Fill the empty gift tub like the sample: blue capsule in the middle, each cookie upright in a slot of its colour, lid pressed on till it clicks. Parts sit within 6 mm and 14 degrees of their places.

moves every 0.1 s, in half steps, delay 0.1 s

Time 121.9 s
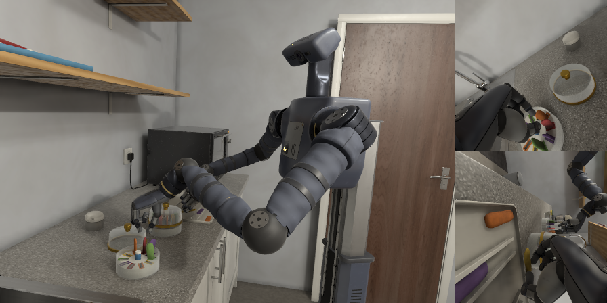C508 R453608552439575475525489404007t518531606i518561609m506544568r490540560l479540554e541548619 L438590461491600502600509501006t515468625i515439626m507456572r490459565l478460558e517562399

R498444462482542466500 L514462524509542511500m500500502
R498452458483540468500 L515468526509540511500l501501501
R497462460484536472500 L512474525508536510500
R498468462485534474500 L512476523506532509500
R497472460486532476500 L512478525506532509500
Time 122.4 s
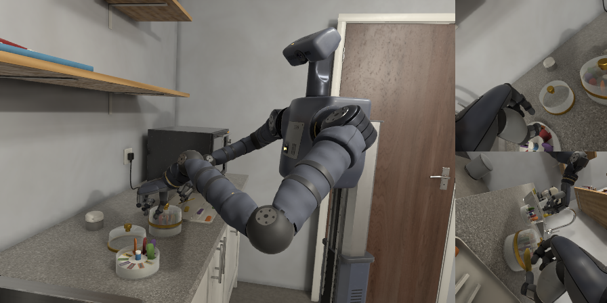C508 R453596543453586483488474404007t518531607i518561609m506545566r490541559l478541553e534535623 L441581467485598513593519470008t515470625i515437626m507456574r490460566l479461560e519559392

R499474460486532476500 L512480525507530508500
R500476457485532474500e496552480 L512482525507530508500
R497474449485540469500e499586466 L515478531508538510500
R496472441483548464500e491602450 L518474538509546511500
R492470437480552461500 L518472540509550511500
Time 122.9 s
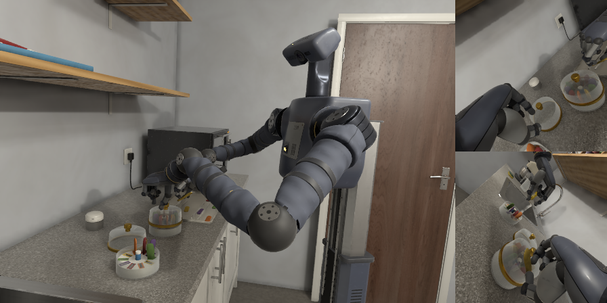C508 R453588530472595483448470420007t518531607i518561609m506545566r490541559l478541553e530549616 L445574476482595525575530441008t515470625i515437626m507456574r490460566l479461560e518554388

R492476432478552461500 L519476542509550511500
R493482429478552461500 L519476542510550513500
R496486431480550461500 L519476542512548513500
R497494434481548463500 L518478540511546511500
R497504443484544466500 L516480539509544511500
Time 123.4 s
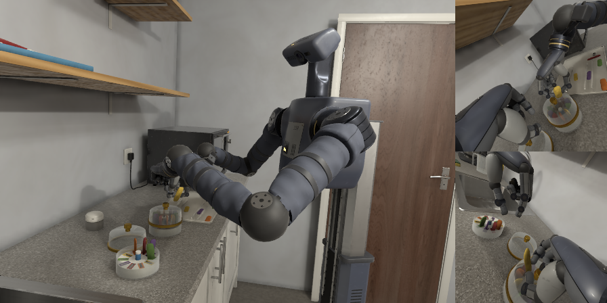C508 R452583511497596471410485460007t518531607i518561609m506545566r490541559l478541553e520571593 L450567488487590541538543418008t515470625i515437626m507456574r490460566l479461560e514551391

R497514460487534473500 L513484532506534510500
R499520477490524480500 L510488524505524507500
R502516488496514489500 L508494514503514503500
hold
hold
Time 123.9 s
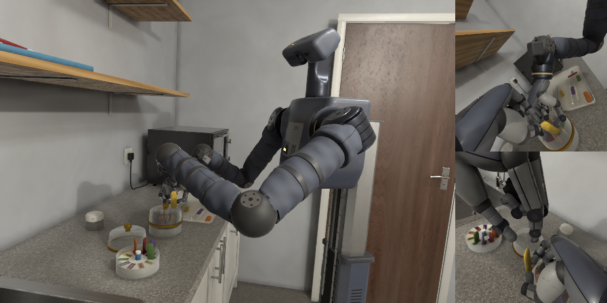C508 R452586503507592462401500483007t518531607i518561609m506545566r490541559l478541553e518577583 L453564495492588548515548414008t515470625i515437626m507456574r490460566l479461560e511552396

hold
Rt499502499i501494497r500501499 L493522509485498491500
L487542520474496484500
L489540522482496488500
L497530514494498496500
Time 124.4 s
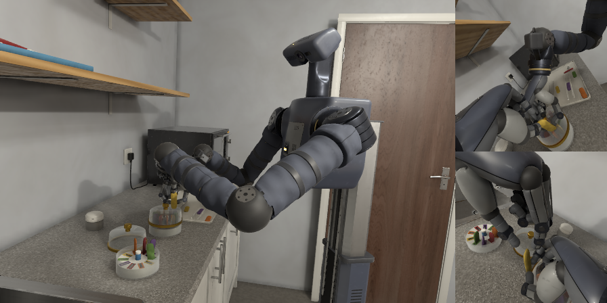C508 R452586502507592462401500483007t518531607i518561609m506545566r490542558l478541553e518577583 L452568497497592539518539410008t515470625i515437626m507456574r490460566l479461560e507550399

L502520506
L502514499t500495500i501506500
Lt500494500i501507500
Lt500494500i501507500
L499500503t500494500i501507500
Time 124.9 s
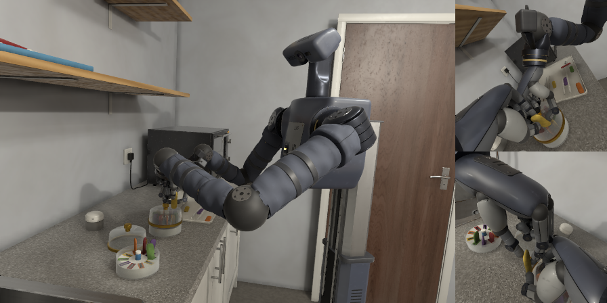C508 R452586502507592462401500483007t517531607i518561609m506545566r490542558l478541553e518577583 L452574498498593537520537409003t515467625i516441626m507456574r490460566l479461560e507552401

Lt500495499i501506499
Lt500494499
Lt500496499i500505499
Lt500493497i501508497m500500497r500500498l500500498
Rt500502499i501496498 Lr500500497
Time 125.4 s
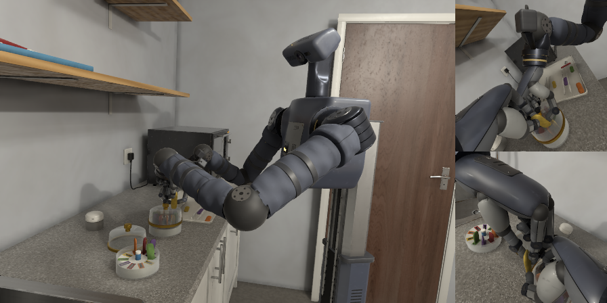C508 R452586503507592462401500483007t517531607i518561609m506545566r490542558l478541553e518577583 L451574499498593537520537409000t515462625i516446626m507456574r490460566l479461560e507552401

Rt500501499i500499499 Lt501492497i502509497m500500497l501500497
Rt500499500i500501500 Li501508498m500500497r500500497
Rt500497500i500502500 Lm500500497r500500497l501499497
Rt499493502i499507500m500500502r500499502l500499501
Rt499496500m500499505r500500502l500500502 Lt501492498m500500497r500499497l500500498
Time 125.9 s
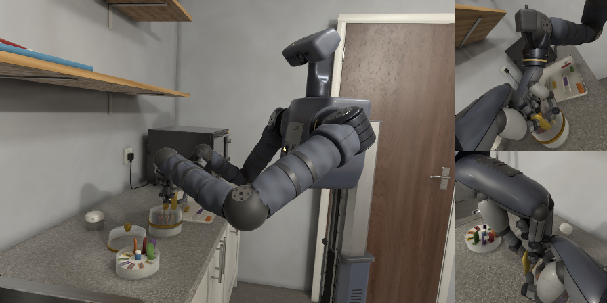C508 R452586503507592462401500483009t517530607i518562608m506545566r490542558l478541553e518577583 L451574499498593537520537409000t515462624i516447626m507456569r490460562l479461556e507552401

Rt500498499m500500505r500500502l500500503 Lm500500497l500499498
Rm500499505r500500502l500500503
R501498502m500500504r500500502
R500496511r500500502l500500502 L502496499r500499499
R501492523r500500502 L501492497
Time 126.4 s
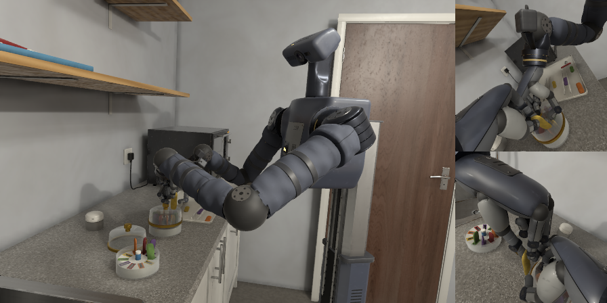C508 R452586503507592462401500483015t517526606i517568608m506544573r490541561l478540557e518577583 L451574499498593537520537409000t515463625i516448626m507456566r490459559l479459553e507552401

R500492539r500500502 L500488496
R498496555499496503500r500500502 L499486492
R498506574502480510500r500500502l501499501 L493486483499492498500
R498512591506464519500 L490486474499482496500e507484474
R498518602507454523500r500499501 L487490467497462493500
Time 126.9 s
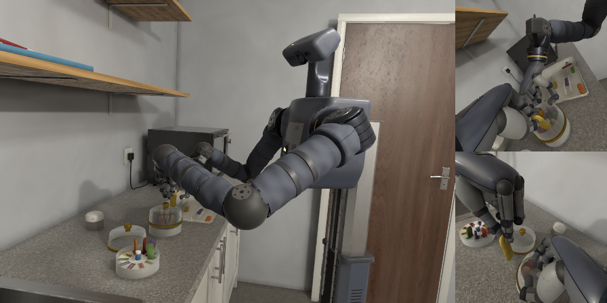C508 R451585515506593463403497477016t517526606i517568608m506544574r490541564l478540558e523572594 L451571496497593537522536409000t515462625i516448626m507456566r490458558l479459553e507550399

R498524607507452523500r500499501l501499501 L483494464496442491500
R497528605505454524500e542424572 L482496462496434491500
R496528603505454524500e535440549 L482498462496434491500
R495530601508454525500e528464527 L479502463498436490500
R495534601508454525500e521492509 L478504466498434490500
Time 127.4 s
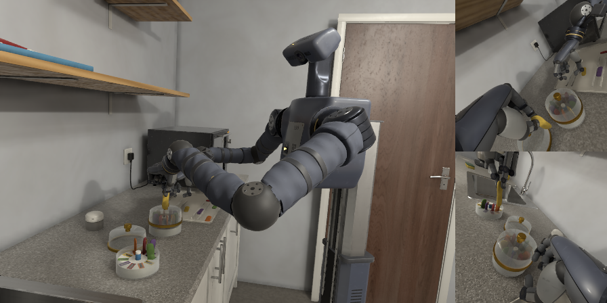C508 R451592543500595470424481439016t517526606i517568608m506544574r490540566l479539560e535552616 L446569486488595530565530430000t515462625i516448626m507456566r490458558l479459553e511547390

R498538596505454524500 L477504464496432491500
R498536587505456522500 L479504463496432489500
R499534567506464519500 L478506461496432489500
R498532548505472513500 L476510462496430489500
R500520526503484507500 L476510462496430489500
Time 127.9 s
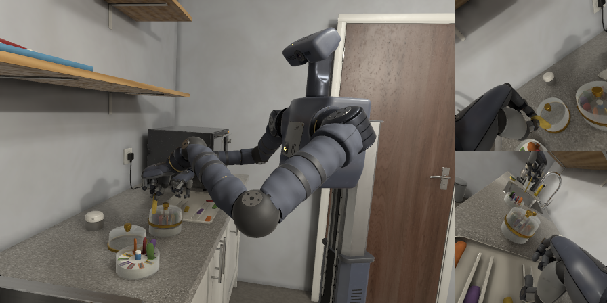C508 R449601568491596473458472414016t517526606i517568608m506544574r490540566l479539560e538554615 L440570476482597518596521481000t515462625i516448626m507456566r490458558l479459553e511552395

R499508509501494504500 L477510464496430489500
L477512464496432489500
L477512464496432489500
L477514464495430487500e470490560
L477514464495430487500e470484560
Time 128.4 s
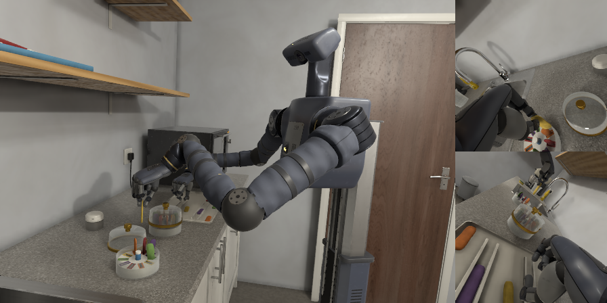C508 R449604571489596474465471411016t517526606i517568608m506544574r490540566l479539560e537555614 L433573465484599504590512543000t515462625i516448626m507456566r490458558l479459553e505554409

L478514466496436489500
L479516470496442491500
L484516476497450493500t502491498i501507498
L491514484497462493500e484482535
L494508491499478496500e489482515
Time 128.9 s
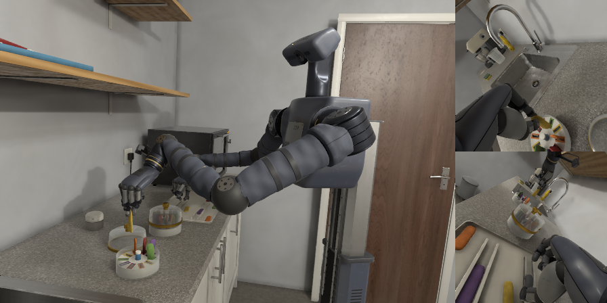C508 R449604571489596474465472411016t517526606i517568608m506544574r490540566l479539560e537555614 L428577456494600495553507585000t515462625i516448626m507456566r490458558l479459553e499551424

hold
hold
L502500499
hold
R500510500 L502508499499494503500e496492495
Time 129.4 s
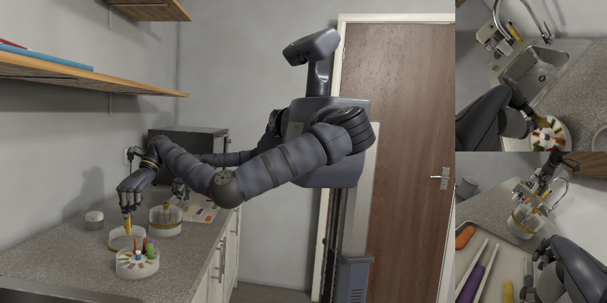C508 R449604571489596474465472411016t517526606i517568608m506544574r490540566l479539560e537555614 L427578455497600494545507589000t515462625i516448626m507456566r490458558l479459553e498549426

R501524497502500499500 L504520500500486504500e493484492
R501532497 L506526498500480504500e493486499
R500532500 L506530498500476506500e496492506
R500530500499500498500 L504540499500484504500e500502506
R500528500 L500550500499494503500
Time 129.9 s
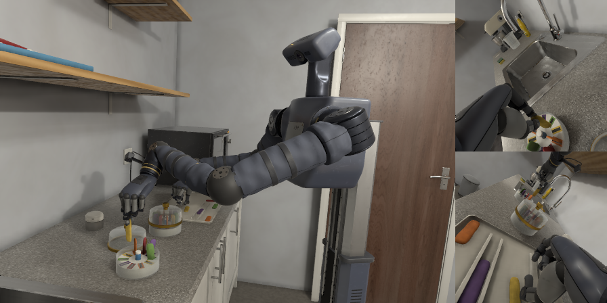C508 R449610571489596475465472410016t517526606i517568608m506544574r490540566l479539560e537558612 L428584455494600493531509595000t515462625i516448626m507456566r490458558l479459553e496546426

R502520499 L500546500
R500512500 L500534500
R501506504 L502528499
R501502508500502500500 L502528499
R501502519500504500500 L500528500
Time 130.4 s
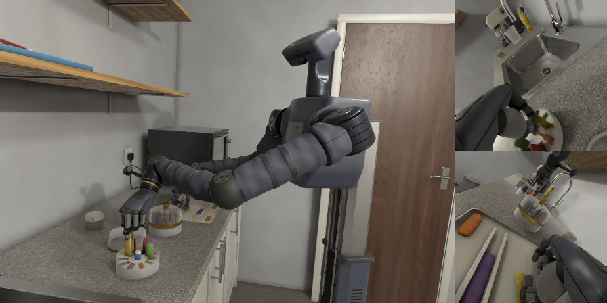C508 R449615571490596474465472411015t517526606i517568608m506544574r490540566l479539560e536560610 L428595455493599492529510595000t515462625i516448626m507456566r490458558l479459553e498550428

R502502527500504500500t499499500 L501524502t502492497i501506498
R504502537500504500500 L501514502t501497499i500502499
R505502545500506500500 L500504500t500501500i500499500
R505502556500508500500 Lt500501500i500497501
R506502564500508500500 Lt500502500i499495501
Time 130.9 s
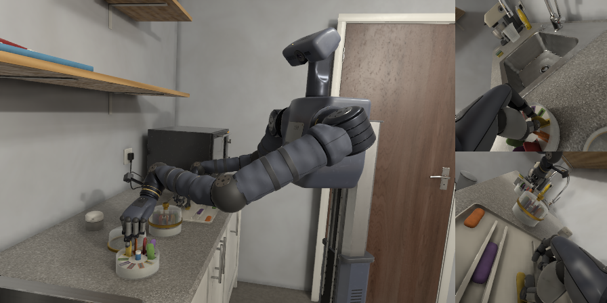C508 R450615579489596475461473412015t517526606i517568608m506544574r490540566l479539560e538558612 L429600455493599492529510595000t515464625i517449625m507456566r490458558l479459553e499552429

R505502567500510500500t500498500 Lt500503500i499492501
R505502565500510500500e506486510
R506502552500508500500 L500492500t500501500i499494500m500500502r500500502l500500501
R505502539 L500482500t500498499i499496499m500500505r500501504l500501504
R502500527500502500500t501499501 L500470500m500500506r500501504
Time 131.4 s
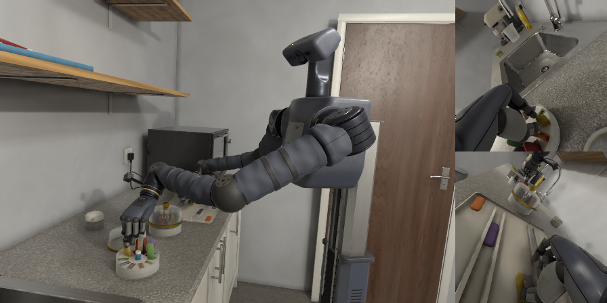C508 R452615596487596476454473415016t517525606i517568608m506544574r490540566l479539560e540555614 L429599455493599492529510595002t515467625i516445626m507456566r490458559l479459553e499552428

R500500517498502501500 L500458500t500496500i500499499m500500505r500501505l500501504
R499498509498502501500 L500460500500504500500t500504500i499493500r500501503
R501492502 L500470500501508502500m500500502l500500502
R500482500 L503474501500528506500r500500502e504494455
R500474500t500501500 L507472501500552511500e512496424
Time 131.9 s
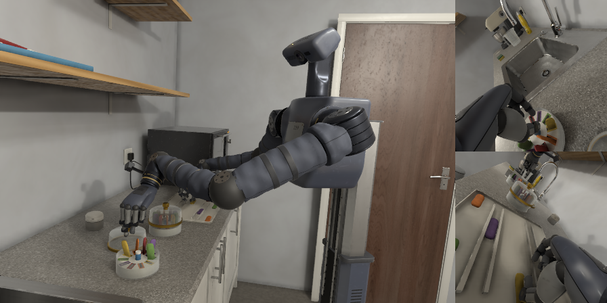C508 R452614600487596476452473416017t518524607i517568608m506544574r490540566l479539560e540555615 L428590455492599492532510594005t515468625i515439626m507456573r491460565l478461558e498549426

R502474499507512501500 L511470500499564513500e522498409
R504478500519526503500 L513470499499566513500e528496409
R509482505527538504500 L515470500499566513500e532490409
R512484513533548506500 L514472503502566514500e536486412
R510486513531546507500 L512476504501558513500
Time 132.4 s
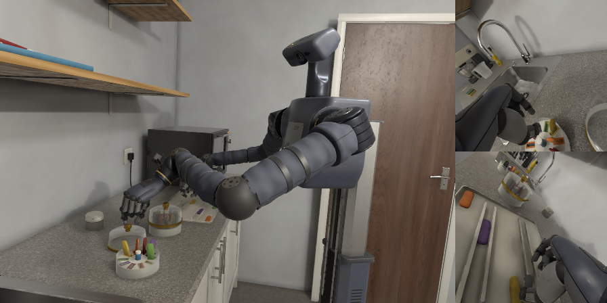C508 R452609601483598491439482423016t518525607i517568608m506544574r490540566l479539560e549548619 L430582456478598500575517563008t515469624i515437626m507456574r491460566l478460559e503547403

R506490510525538507500 L510480503500548511500
R504494509521534504500 L507484501501544508500
R506498510521534504500e521500498 L507484501501542508500
R505496513524536506500e534558473 L507482501502542510500
R506496515526538505500e535596453 L510480503500544511500
